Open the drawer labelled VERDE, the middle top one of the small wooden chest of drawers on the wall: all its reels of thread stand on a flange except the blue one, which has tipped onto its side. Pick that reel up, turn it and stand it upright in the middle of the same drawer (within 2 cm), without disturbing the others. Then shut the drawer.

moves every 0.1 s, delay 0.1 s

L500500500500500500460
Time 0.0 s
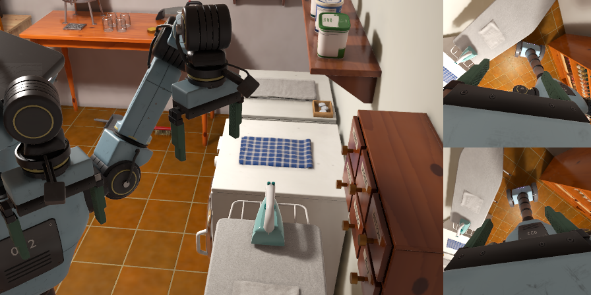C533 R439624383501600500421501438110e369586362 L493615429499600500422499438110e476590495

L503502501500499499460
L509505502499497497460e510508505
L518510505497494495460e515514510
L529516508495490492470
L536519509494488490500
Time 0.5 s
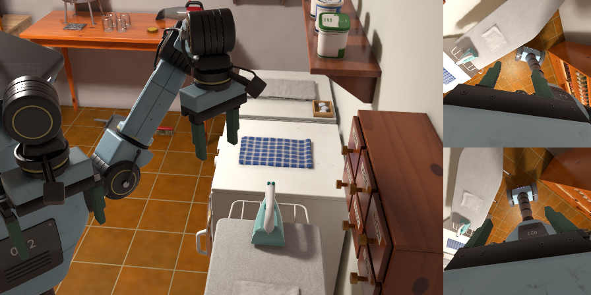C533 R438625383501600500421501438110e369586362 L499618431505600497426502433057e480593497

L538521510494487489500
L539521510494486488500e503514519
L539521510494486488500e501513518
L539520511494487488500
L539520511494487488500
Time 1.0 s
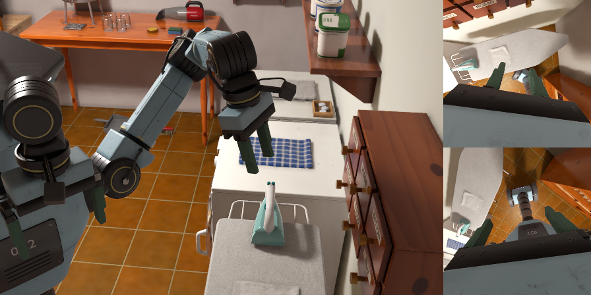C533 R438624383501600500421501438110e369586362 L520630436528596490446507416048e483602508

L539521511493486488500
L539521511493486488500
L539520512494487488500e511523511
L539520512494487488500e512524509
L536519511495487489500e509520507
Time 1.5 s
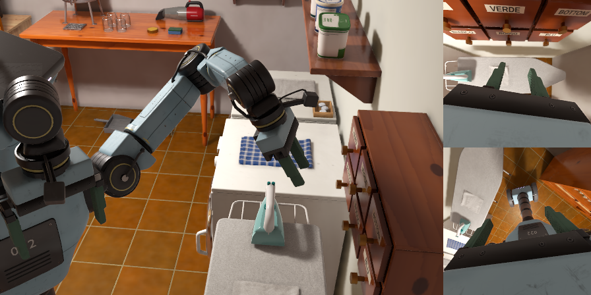C533 R438624383501600500421501438110e369586362 L542641442551585489471504404048e488613515

L531516510495489491500e506515505
L523511507496492493500e504511504
L514507505498495495500
L507504503499497497500
hold
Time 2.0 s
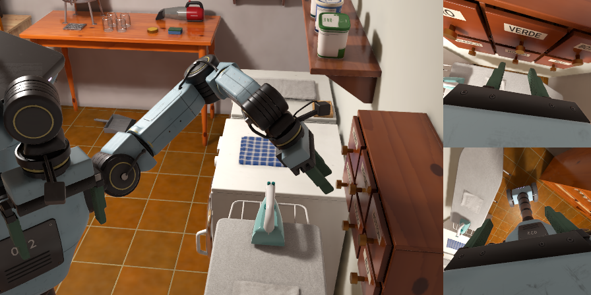C533 R439624383501600500421501438110e369586362 L555649446563577492487500401048e491621518

hold
L501500500
L504501499
L508503499
L515506498
L521509496
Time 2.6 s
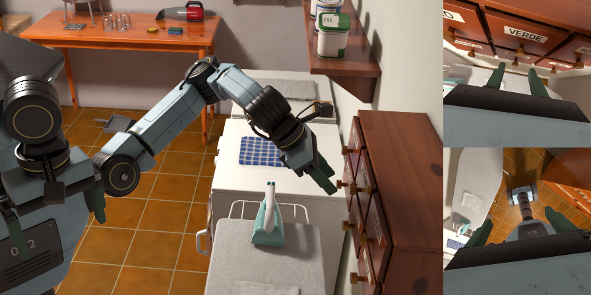C533 R438624383501600500421501438110e369586362 L557649446564577492487500401048e492622517

L522509496
L519508497
L513505497
L508502498
hold
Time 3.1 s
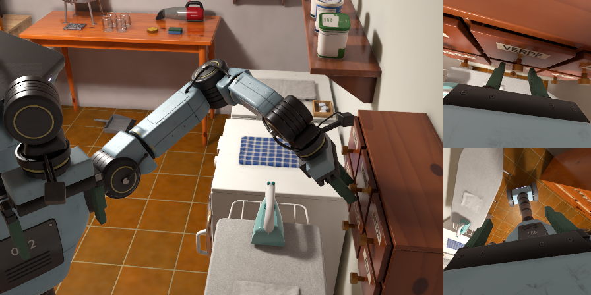C533 R439624383501600500421501438110e369586362 L567654444564577492488500401048e496622513

L501500500
L500500500500500500460
L500500500500500500460
L500500500500500500460
L500500500500500500469
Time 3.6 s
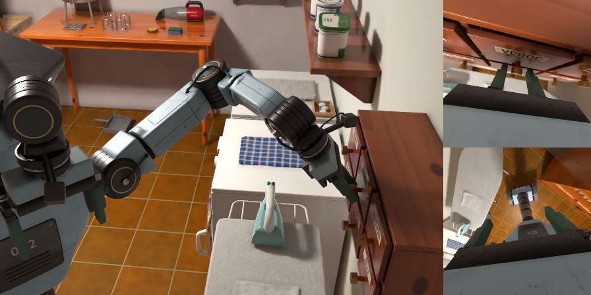C533 R439624383501600500421501438110e369586362 L568654443564577492488500401031e496622512

hold
hold
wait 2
L495500500
L489500501
L482501502
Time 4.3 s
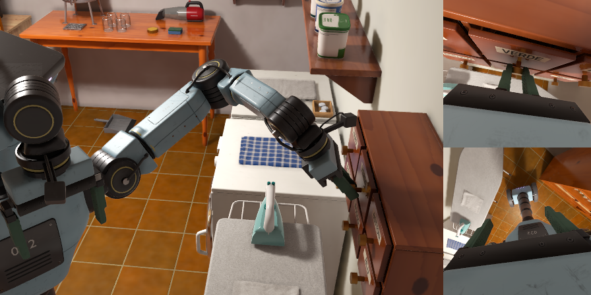C533 R439624383501600500421501438110e369586362 L567654444564577492488500401021e496622513

L475501503
L471501503
L470501503
L470501503
L471501503
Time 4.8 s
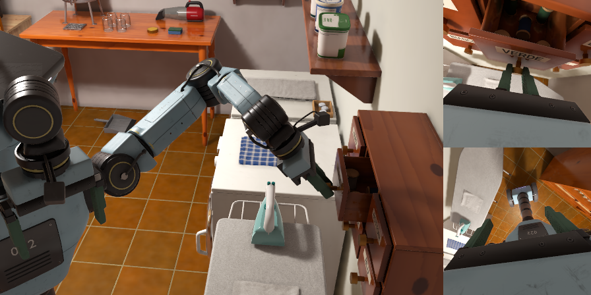C533 R438624383501600500421501438110e369586362 L554654445564576492488500401021e492623519

L475501503
L480501503
L487501502
L493501501
hold
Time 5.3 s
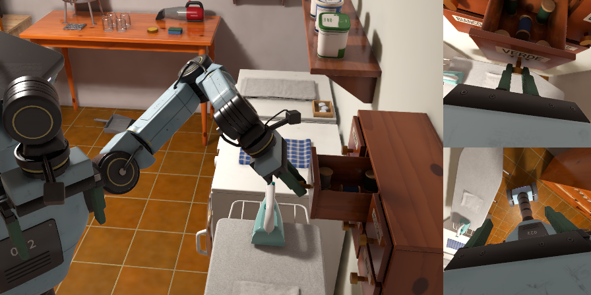C533 R438624383501600500421501438110e369586362 L541653447564576492487500401021e487623523

hold
hold
L499501500500499501517
hold
L500501500500500500500
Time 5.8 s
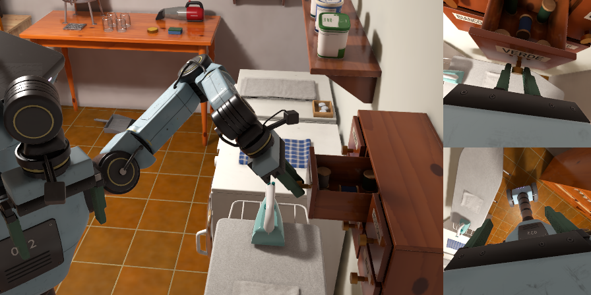C533 R439624383501600500421501438110e369586362 L540654447564577492488500401033e487623523

hold
L500498500500500501512
L498488501501500504500
L495477501501500507500
L497467500501500512500
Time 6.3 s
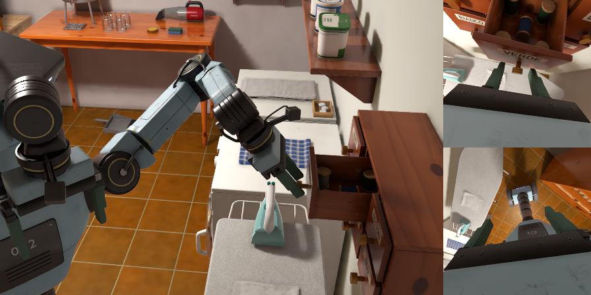C533 R439624383501600500421501438110e369586362 L540650447561579493488500401050e487622522

L502461499502500516500
L511464497502500517500
L520473496502500516500
L531487495502500516500
L539500495501500515500
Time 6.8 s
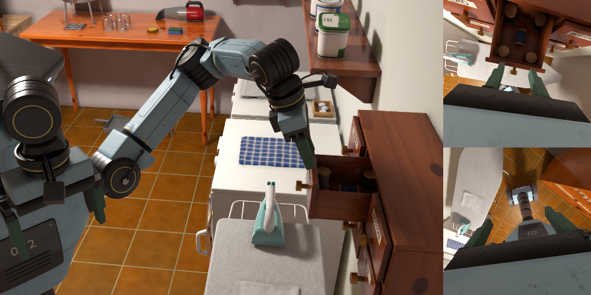C533 R438624383501600500421501438110e369586362 L545633446535594496488501401050e488608510

L540511495501500513500
L534516496501500510500
L524514498501500507500
L514510500501500504500
L507505500
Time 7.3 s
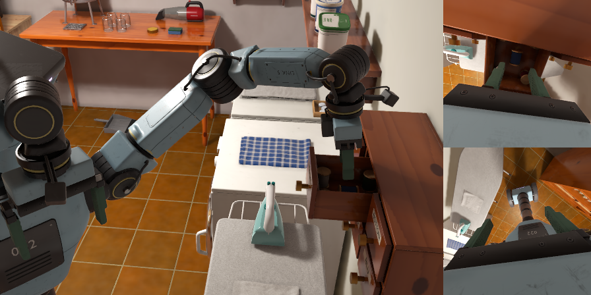C533 R439625383501600500421501438110e369586362 L563639444514599498488500401050e498606489

hold
hold
hold
L501508501500499501500
L502516502
L504524503500500502500
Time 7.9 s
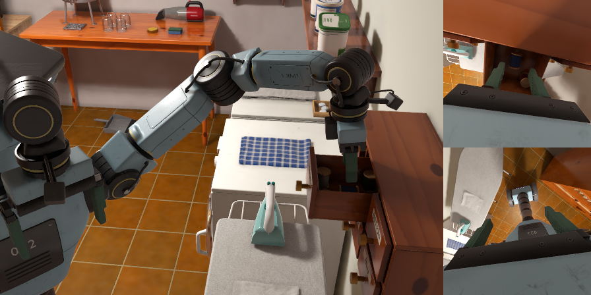C533 R438624383501600500421501438110e369586362 L564641444513599499488500401050e499607488

L504528502500500503500
L503526501
L502521500500500502500
L501514500
L500509500
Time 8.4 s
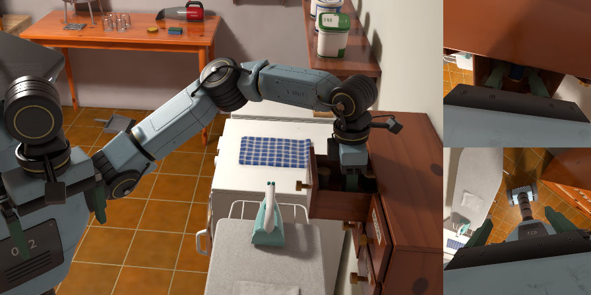C533 R439624383501600500421501438110e369586362 L565654445509600499488500401050e502612490

L500504500
hold
hold
L500500500500500500472
hold
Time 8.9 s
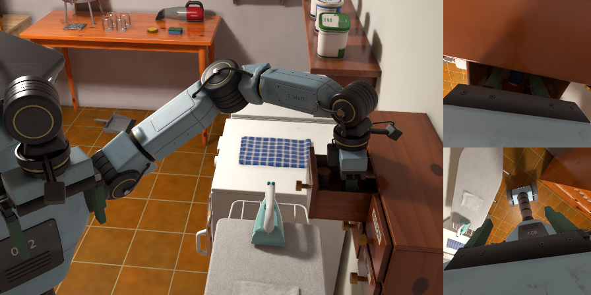C533 R439624383501600500421501438110e369586362 L565656445509600499488500401050e502613491

hold
hold
hold
hold
L500500500500500500495
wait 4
L500493500500500499500
L499485500500500496500
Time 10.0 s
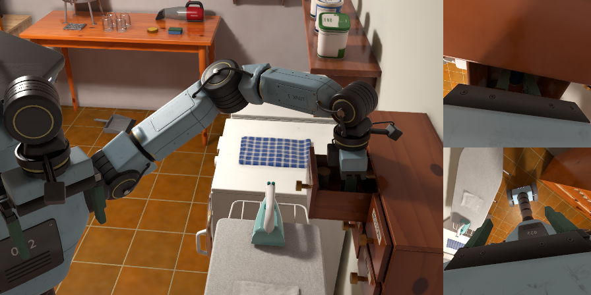C533 R439624383501600500421501438110e369586362 L565656445509600499488500401026e502613491

L498473500499500493500
L498464500499500490500
L500458502499500486500
L502458504498500483500
L504469511498500482500
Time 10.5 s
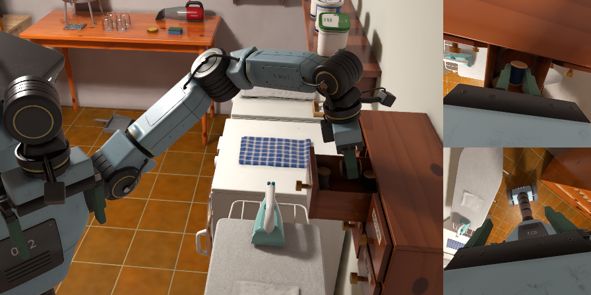C533 R439624383501600500421501438110e369586362 L565638445528596497488500401026e497608494

L508481519498500482500
L510489525498500482500
L511492527498499482500
L511493526498499482500
L510493526498500482500
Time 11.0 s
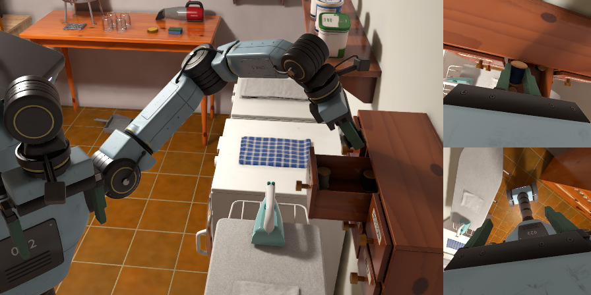C533 R439624383501600500421501438110e369587362 L570630457559580493489500401026e491611510

L509493527499500481500e495533531
L510493527499499481500e494533528
L510494526498499482500e491528524
L509494523498500482500
L509494520498500482500
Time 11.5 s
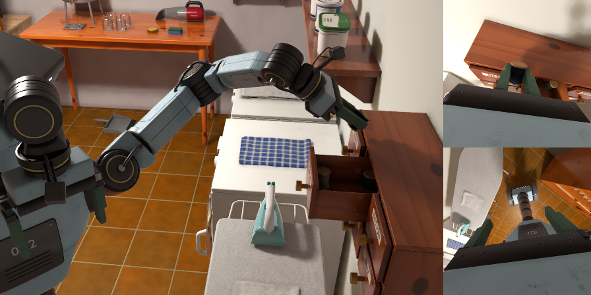C533 R439625383501600500421501438110e369587362 L576626470583554490488500401026e487627526

L510495517498499482500
L512498512499499482500
L512501508499500482500
L512501505498500481500
L512501504498500481500
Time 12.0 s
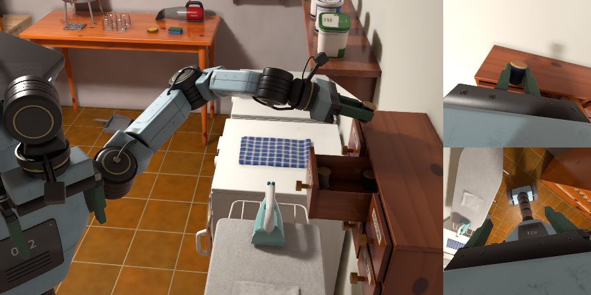C533 R439624383501600500421501438110e369587362 L582625477597522489489500401026e480635534

L512501504498500482500
L510501503498500484500
L507501502499500488500e505519501
L504501501500500492500e506520500
L502500501
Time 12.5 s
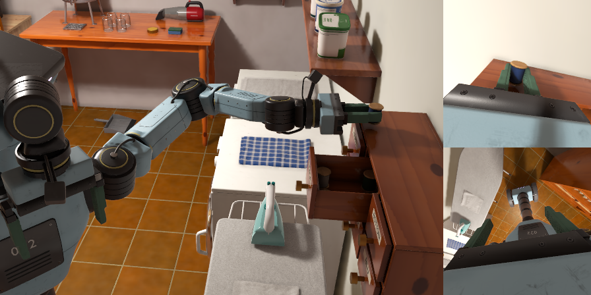C533 R439624383501600500421501438110e369586362 L587625478599493488488500401026e480644536

hold
hold
hold
L501504502e503512499
L502508501e507526498
L502509500e507527498
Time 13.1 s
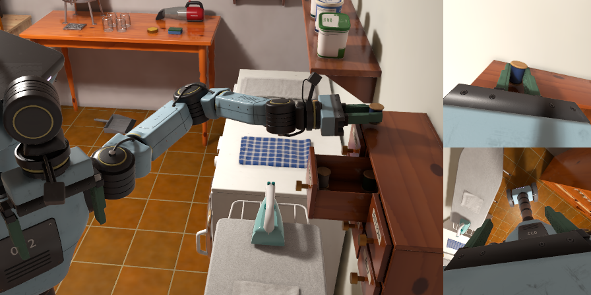C533 R438625383501600500421501439110e369586362 L587626478599491488488500401026e481649536

Re501500500 L501507499e505519497
L500504499e503510498
hold
L500502499500500501500
hold
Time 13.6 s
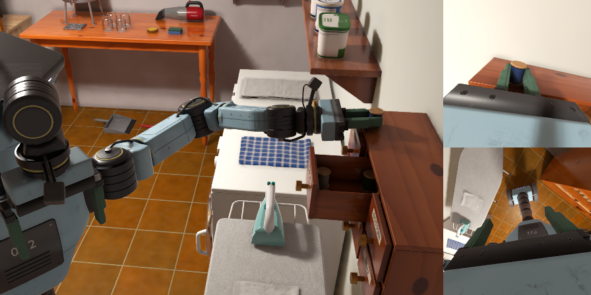C533 R438625383501600500421501439110e369587362 L588628478599491488488500401026e484658535

L500502499500500501516
hold
hold
L500500501
L500500501500500500506
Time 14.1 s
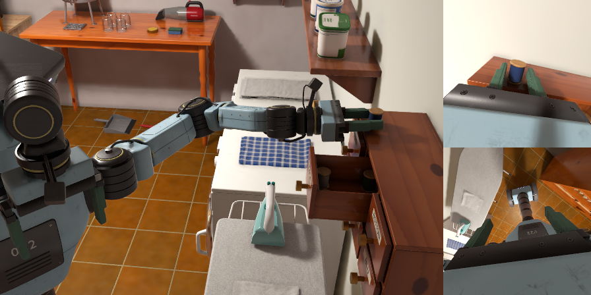C533 R439624383501600500421501438110e369587362 L588628478599492489489500401042e484658535

L500500501500500504500
L501501500501500508500
L502501500501500513500
L502501500501500517500
L501502500502500519500
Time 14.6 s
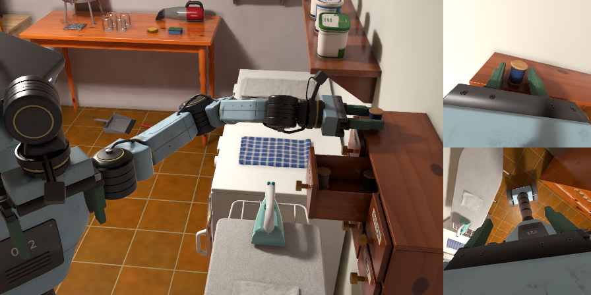C533 R439624383501600500421501438110e369587362 L588629478599507489489500401048e485655534

L501503500502500519500
L501502501502500519500
L500502501502500519500
L500502500502500519500
L500502500502500519500
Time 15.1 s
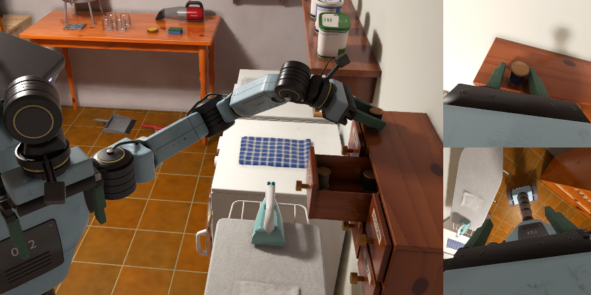C533 R439624383501600500421501438110e369587362 L589630479590542490488500401048e494652527

L499502500502500519500
L499501501502499519500
L499501501502499519500e523491463
L498502501502500519500
L498501501502500519500
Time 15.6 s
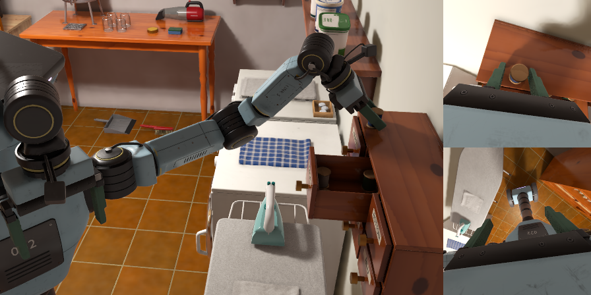C533 R439624383501600500421501438110e369587362 L588630479569572492488500401048e508650509

L498502500502499519500e511476467
L498501500502499515500
L498499501501499510500
L499500501501500505500e500489493
L500500501
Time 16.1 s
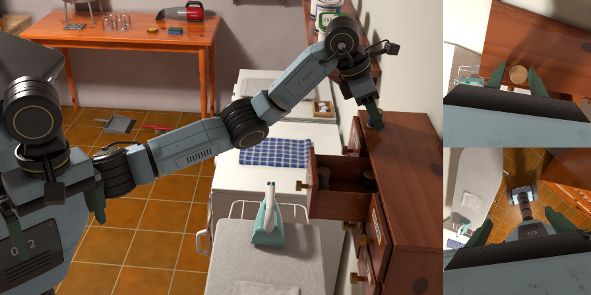C533 R439624383501600500421501439110e369586362 L587630479547588494488500401048e513639493

hold
hold
L502497498
L503495497500500500479
hold
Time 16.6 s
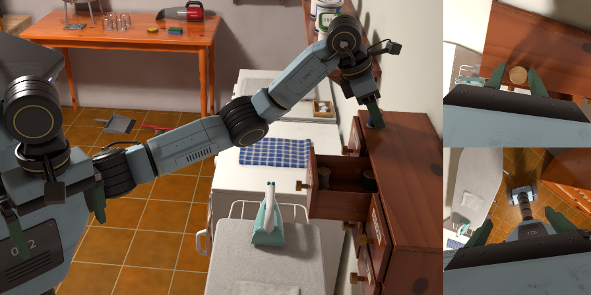C533 R439624383501600500421501438110e369587362 L587629479547588495488500401048e512637492

hold
hold
hold
L500500500500500500493
L500500500500500500504
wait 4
L497495500
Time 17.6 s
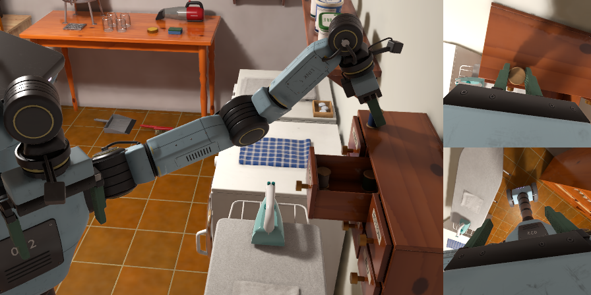C533 R439624383501600500421501438110e369587362 L588629478547588495488500401031e512636491

L493490498e497492503
L486489486e495493509
L479493473e494496513
L475498463e494497513
L473502458499500501500e495497509
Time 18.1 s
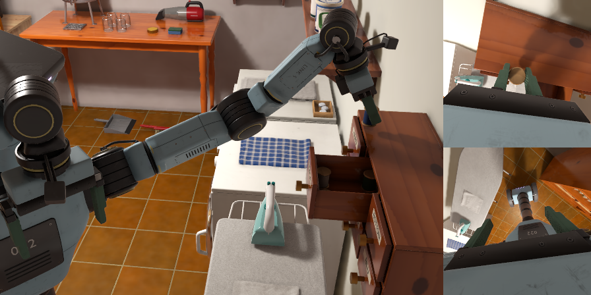C533 R439624383501600500421501438110e369586362 L582625472547588495488501401031e511633495

L473506458e498499504
L476509460e500501500
L482516465
L489522470
L494520478
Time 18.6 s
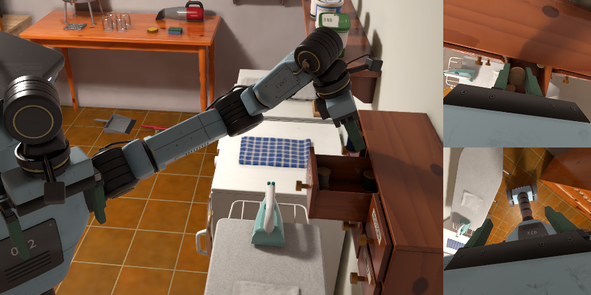C533 R438624383501600500421501438110e369586362 L568629451547588495489500401031e510634497

L497513486
L499506494
hold
hold
hold
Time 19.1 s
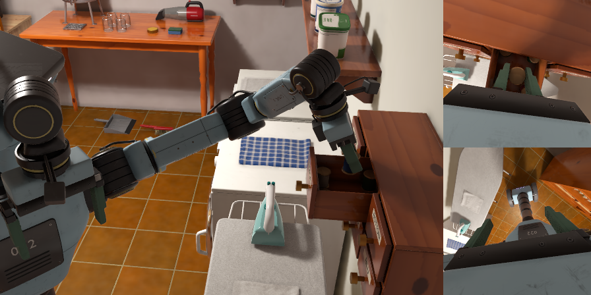C533 R438624383501600500421501438110e369586362 L567636445546588495488500401031e511636496

L500504500
L500510499
L501518498
L501524497500501500500
L501526497
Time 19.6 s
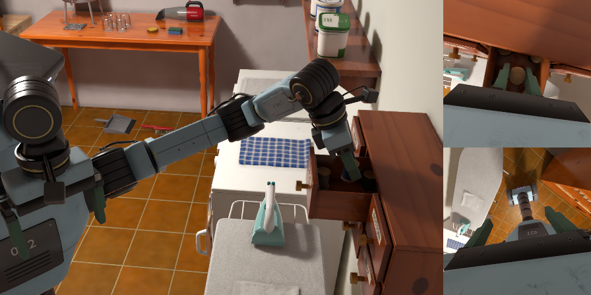C533 R438624383501600500421501438110e369586362 L567641444547588495488500401031e511638498

L501525497
L501519498
L500512499
L500508500
L500505500
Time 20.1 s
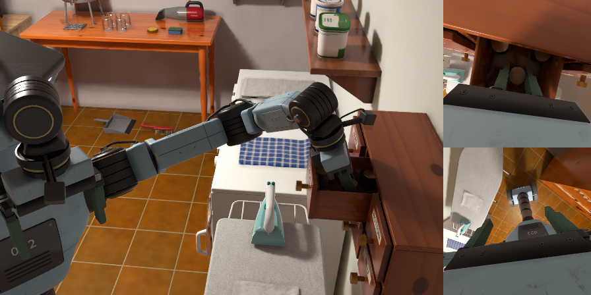C533 R439624383501600500421501438110e369586362 L567652443546588494488500401031e510643502

hold
hold
L500501500500500500514
hold
hold
hold
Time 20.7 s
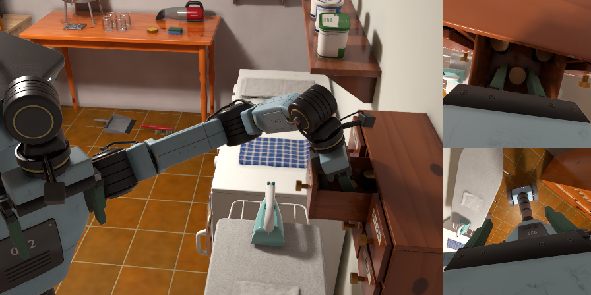C533 R438624383501600500421501438110e369586362 L567653443547588494487500401045e510644502

L499498500
L497494500
L495487501500500501500
L493480501500500502500
L489476501500500502500
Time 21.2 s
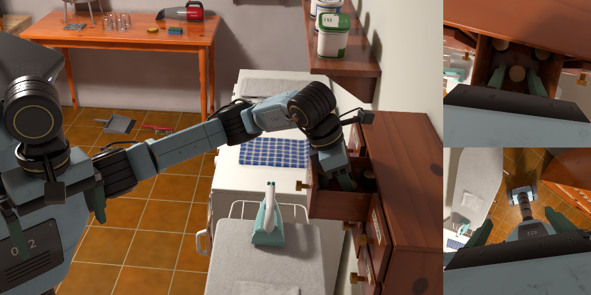C533 R439624383501600500421501438110e369586362 L566650443546589494488500401045e510643501

L485474501501500502500
L482474502e499486495
L480475502e494483503
L482480502e493481504
L488487502e493486505
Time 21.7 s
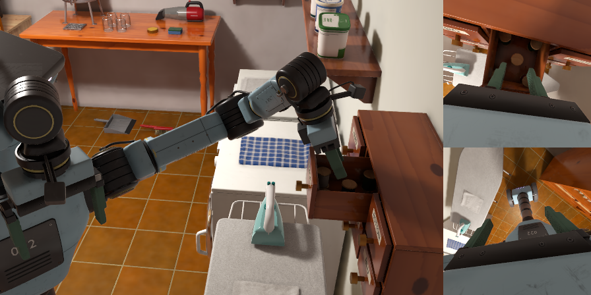C533 R439624383501600500421501438110e369586362 L558636444544590495488500401045e510636499

L494493500e496492503
L498497500499501501500
L500500500
L501501500500500500500
L500500500
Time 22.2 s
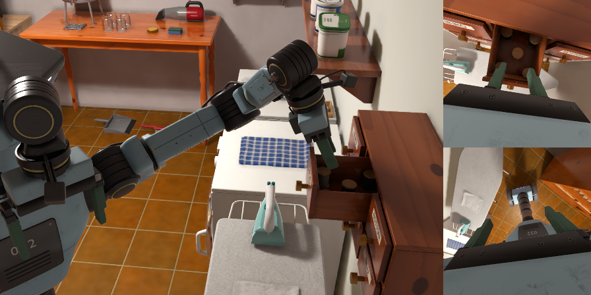C533 R439625383501600500421501438110e369586362 L554632445543590494487500401045e508632501

L496499500
L490499501500500499500e497499505
L481499502500500497500e493498512
L469498503499500495500e489497518
L465502503499500494500e490502519
